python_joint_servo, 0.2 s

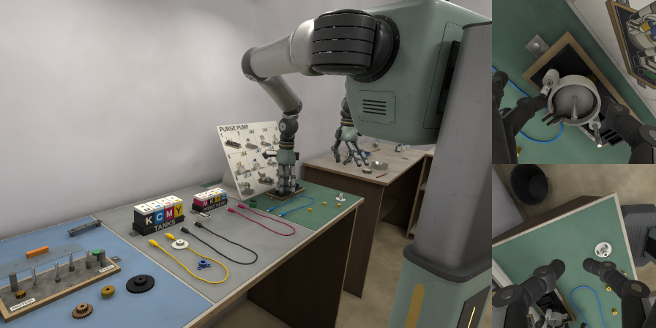R joints 107 52 -124 116 -67 0 -30, 461 -281 147, 1 0 -100, -100 -3 -1, 19, tips 0 -19 145, 23 102 129, 0 18 146, -23 102 129. L joints 88 -1 -118 74 -62 6 -39, 527 -31 50, -1 -1 -100, 90 -43 0, 51, tips 0 36 145, 23 -78 145, 0 -33 146, -23 -78 145. Torso joints 821. Base. Camera -362 702 427, 82 -51 -26, -51 -86 7
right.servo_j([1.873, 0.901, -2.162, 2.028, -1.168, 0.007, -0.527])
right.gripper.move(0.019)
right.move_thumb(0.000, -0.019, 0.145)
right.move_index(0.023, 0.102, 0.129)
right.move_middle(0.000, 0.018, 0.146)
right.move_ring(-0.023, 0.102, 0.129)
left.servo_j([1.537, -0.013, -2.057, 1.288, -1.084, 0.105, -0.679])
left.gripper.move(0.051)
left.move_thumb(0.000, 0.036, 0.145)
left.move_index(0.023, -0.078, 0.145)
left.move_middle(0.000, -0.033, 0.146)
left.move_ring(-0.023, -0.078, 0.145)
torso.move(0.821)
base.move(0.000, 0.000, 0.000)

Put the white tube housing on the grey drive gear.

right.servo_j([1.858, 0.907, -2.152, 2.077, -1.172, -0.022, -0.409])
right.gripper.move(0.020)
right.move_thumb(0.000, -0.020, 0.145)
left.servo_j([1.537, -0.013, -2.056, 1.289, -1.085, 0.106, -0.678])
left.gripper.move(0.038)
left.move_thumb(0.000, 0.035, 0.145)
left.move_middle(0.000, -0.032, 0.146)
